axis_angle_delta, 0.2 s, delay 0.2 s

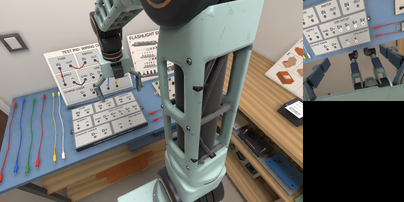R 430 44 241, 0 0 -100, 0 -100 0, 138. Base. Camera -8 103 683, 61 -27 -75, -41 -91 0

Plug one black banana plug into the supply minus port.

position: 3.1 2.3 -2.1; rotation: 0.48 0.05 -0.88 12.9; gripper: 9.7
base: 0.0 0.0 0.0
